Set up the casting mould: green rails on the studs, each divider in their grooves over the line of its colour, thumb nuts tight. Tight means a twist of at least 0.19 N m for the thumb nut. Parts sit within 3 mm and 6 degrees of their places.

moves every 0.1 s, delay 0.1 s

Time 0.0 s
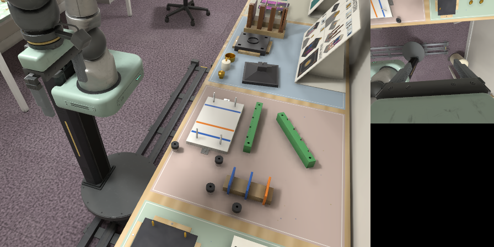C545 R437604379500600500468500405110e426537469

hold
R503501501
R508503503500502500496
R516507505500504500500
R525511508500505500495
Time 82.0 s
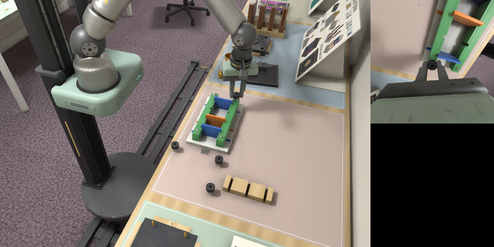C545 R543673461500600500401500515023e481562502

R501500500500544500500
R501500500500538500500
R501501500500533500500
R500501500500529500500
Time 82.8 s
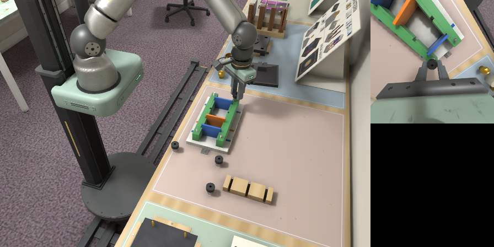C545 R543673462500600500451500587025e483567509

R499500500500501500515
hold
hold
hold
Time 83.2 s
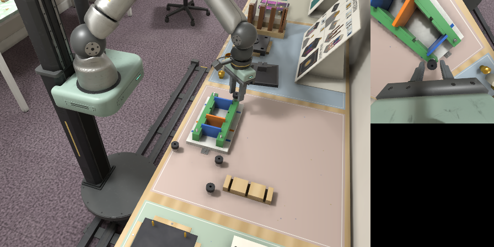C545 R543673462500600500451500587040e482567509

hold
R500499500
R500497500
R500494500
R500491499
R499489496500497500500
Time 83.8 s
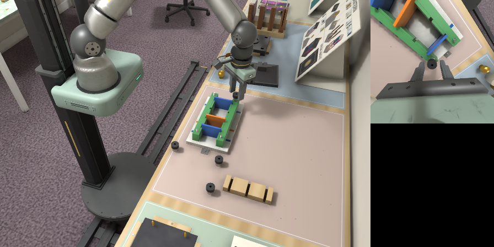C545 R543672462500600500451500587040e482566509

R497489491500493500500
R495490483500487500500
R492493474500480500500e499494484
R489495465500472500500e500493476
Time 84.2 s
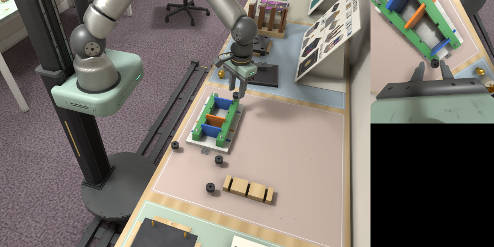C545 R542667457500600500442500581040e480563506

R486498458500466500503
R485499452500463500500
R485500450500461500500
R485500450500460500500
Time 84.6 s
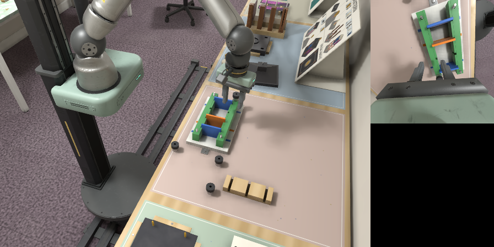C545 R536666439500600500410500544043e480560493

R484500450499460500500
R484500451499461500500
R485500451500460500500
R485500450500460500500
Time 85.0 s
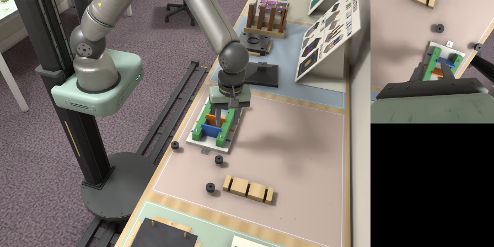C545 R529666417500600500401500486043e479559475

R484500450500461500503
R484500450500460500500e496508464
R485500451500461500500
R487503456500464500500
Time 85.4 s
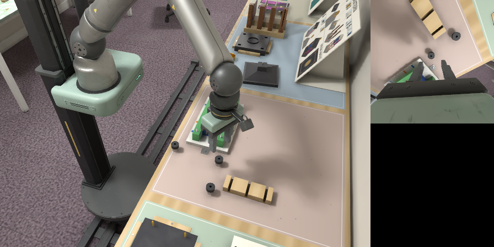C545 R522666392500600500433500426046e476562454

R487507461499468500500
R490512469499475500500
R493515478500482500500
R496517487500490500500
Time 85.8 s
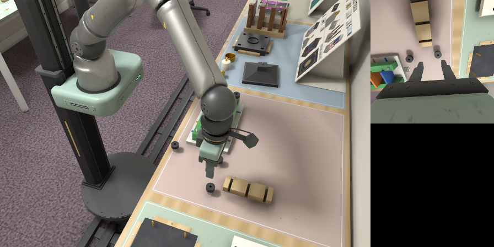C545 R517670376500600500470500405046e475567442

R499516494500496499500
R500513499
R500509500
R500505500
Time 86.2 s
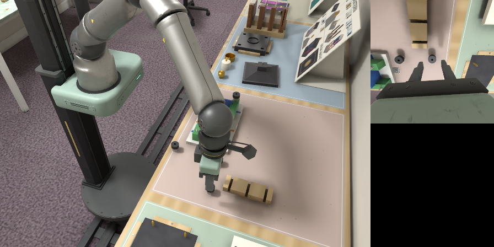C545 R516676374500600501477501403046e476570439

R500503500
hold
hold
hold
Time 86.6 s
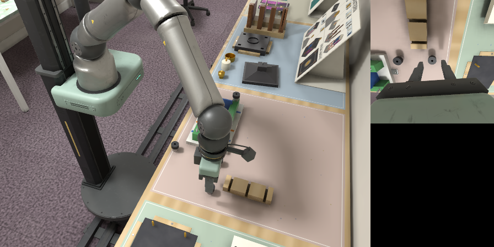C545 R516677374500600500477500403046e476570439

R500504500
R500508500
R500513500
R500516500
R500514500
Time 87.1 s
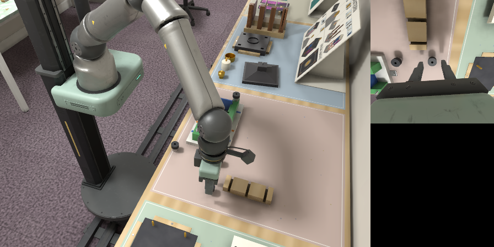C545 R516680374500600500477500403046e477572438

R500510500500499500460
R500505501500499500460
R500501500500500500465
hold
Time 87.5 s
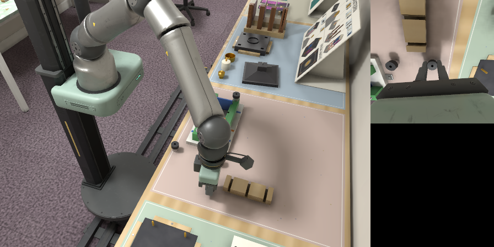C545 R516685374500600500477500403024e478574437

hold
R501497500
R501492500
R500485500
R500479500
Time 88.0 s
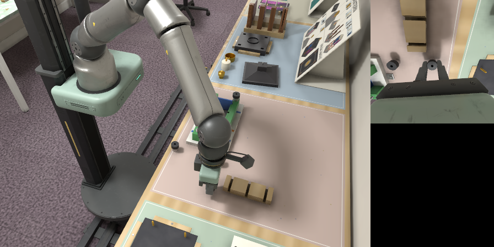C545 R517683374500600500477500403024e477573437

R500473501
R500469501500498500500
R500470504500494500500
R501474507500489501500
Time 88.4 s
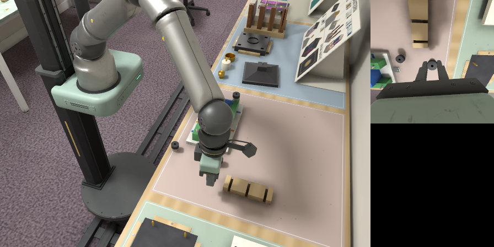C545 R517672374500600500478500402024e474568440

R503481513500482501500
R505487517500476500500e494488511
R506493521500470500500
R506497524500465500500
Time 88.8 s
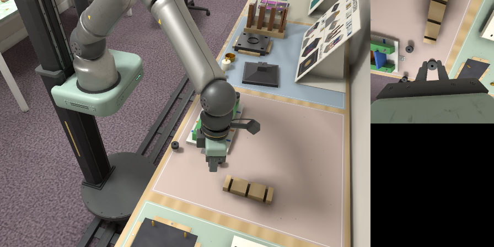C545 R518663380500600500504500400024e471562444

R506500526500462500500
R506500526500462500500
R507500526500462500500
R506500526501462500500
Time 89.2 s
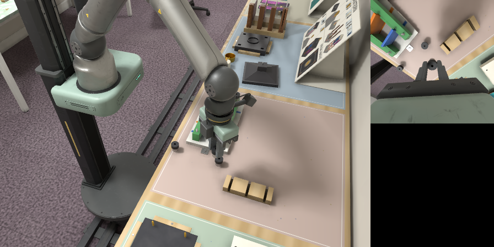C545 R521663392500600500563500422024e466557448

R506500526501462500500
R507500526500462500500
R507500527500462500500
R506500526500463500500
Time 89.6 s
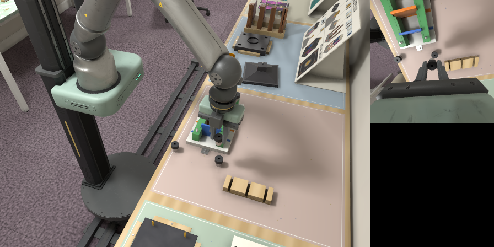C545 R524663404500600500596500470024e463554450

R505502523500466500500
R505503520500470500500
R504505516501477500500e501500503
R503507512501483500500
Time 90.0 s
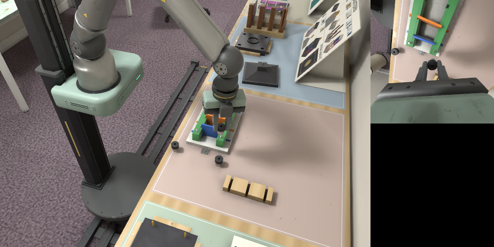C545 R526663413500600500599500515024e462553451

R502509507500490500500
R501509503500496499500
R501506501
R500504500500500500500
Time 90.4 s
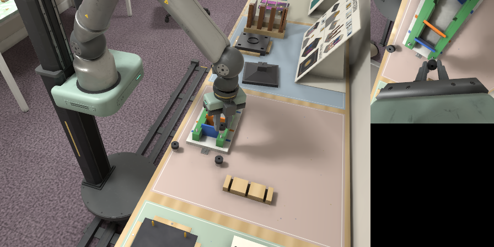C545 R526667416500600500595500532024e463554451

R500503500
R500503500
hold
R500501500
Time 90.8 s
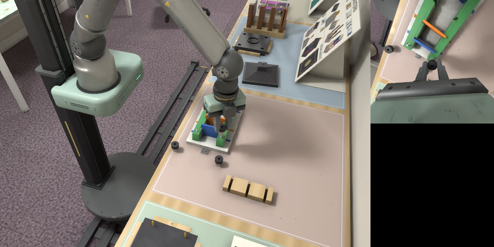C545 R527668416500600500595500532024e464554450

hold
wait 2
R500501500
R500502499
R499503499
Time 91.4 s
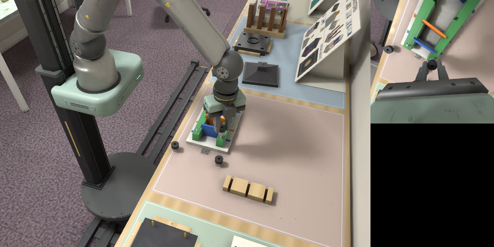C545 R527669416500600500595500532024e464555450

R500504499
R500504500
R500504500
R500504500
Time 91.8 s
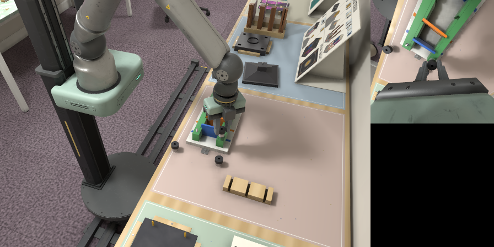C545 R527671416500600500595500532024e465555450

R500505500
R500505500
R500504500
R500500500
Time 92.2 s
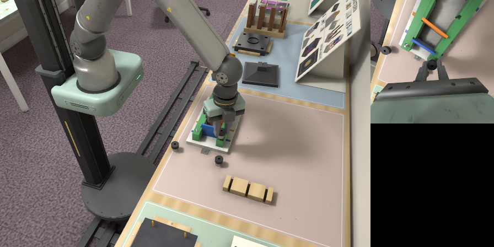C545 R527672416500600500595500532024e465556449

hold
hold
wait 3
R500500500500523500500
R500500500500546500500
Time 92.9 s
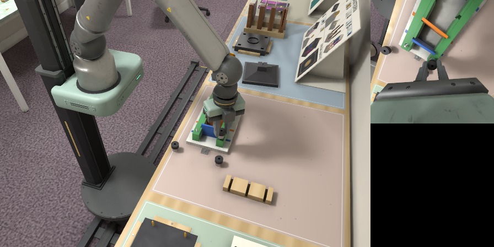C545 R527672416500600500595500532023e465556449

R500500501500554500500
R500500501500554500500
R500500501500554500500
R500500501500554500500
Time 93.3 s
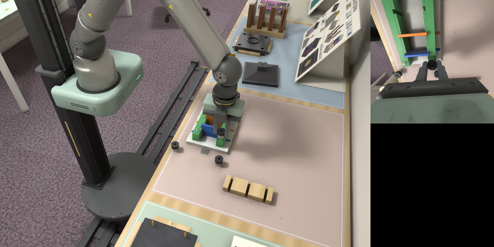C545 R526673416500600500591500458023e468556455

R500500501500555500500
R500500501500555500500e511503517
R501500502500555500500
R501500502500554500500
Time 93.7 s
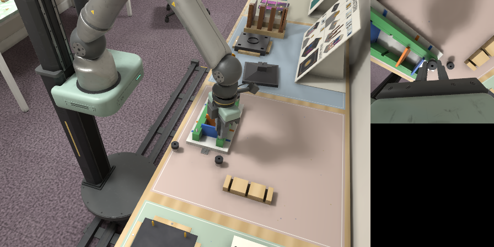C545 R526673416500600500519500402023e473557463

R501500502500554500500
R501500501500554500500
R502500501500554500500
R502500501500555500500e513507517
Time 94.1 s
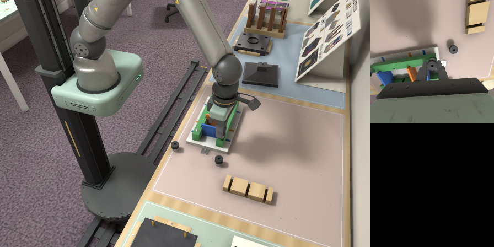C545 R526673416500600500449500414023e476558468

R502500501500555500500
R502500501500554500500
R502500501500554500500
R502500500500555500500
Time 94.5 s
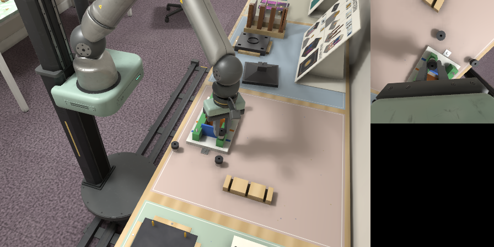C545 R526673417500600500400500490023e483562476

R502500500500555499500e513512517
R502500500500554499500
R502500500500554500500
R502500499500554500500
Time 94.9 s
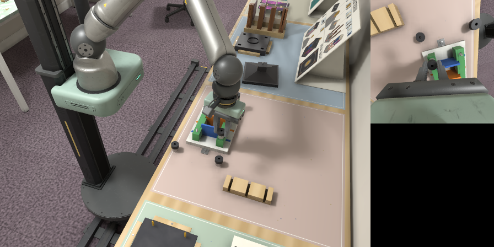C545 R527673417500600500419500559023e487566482

R501500499500549500500
R501500499500540500513
R501500500499524500500
R500501500
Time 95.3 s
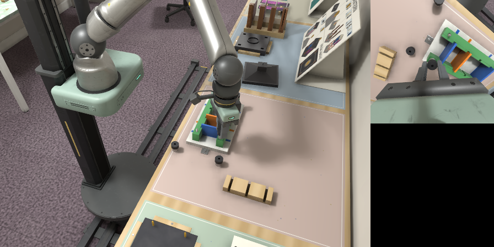C545 R527672416500600500484500599036e491571488

R499500499500501500500
R500500499501496500500
R500500500500476500500e497496495
R500500500500456500500
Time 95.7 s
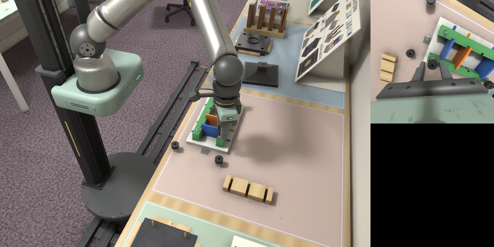C545 R527673416500600500485500599036e491571487

R499500501500447500500
R500500500500445500500
R500500500500445500500
R500500500500446500500
